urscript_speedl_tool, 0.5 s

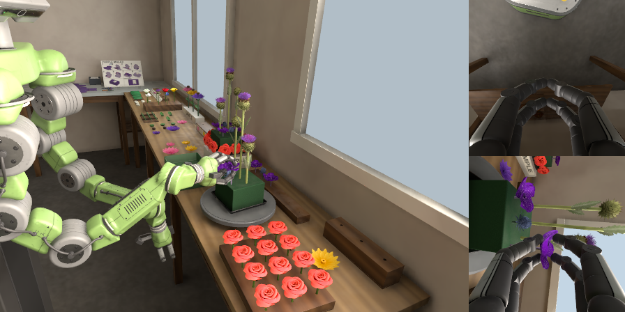R 3 450 942, 64 18 74, 6 -98 18, 14, tips 18 -13 147, 18 17 147, -18 14 147, -18 -14 146. L -224 837 923, 15 98 13, -38 -6 92, 0, tips 18 7 146, 18 -6 146, -18 -7 146, -18 6 146. Base. Camera 1530, 2 40 92, 100 -4 0

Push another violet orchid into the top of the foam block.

speedl(in_tool([0.002, -0.001, 0.023, 0.00, 0.00, 0.00]), a=5) # right
rq_move(255) # right
set_thumb([-0.002, 0.002, -0.001]) # right
set_index([0.000, 0.000, 0.000]) # right
set_middle([0.000, 0.000, 0.000]) # right
set_ring([0.000, 0.000, 0.000]) # right
speedl(in_tool([0.000, 0.000, 0.000, 0.00, 0.00, 0.00]), a=5) # left
rq_move(255) # left
set_thumb([0.000, 0.000, 0.000]) # left
set_index([0.000, 0.000, 0.000]) # left
set_middle([0.000, 0.000, 0.000]) # left
set_ring([0.000, 0.000, 0.000]) # left
set_base([0.000, 0.000, 0.000])
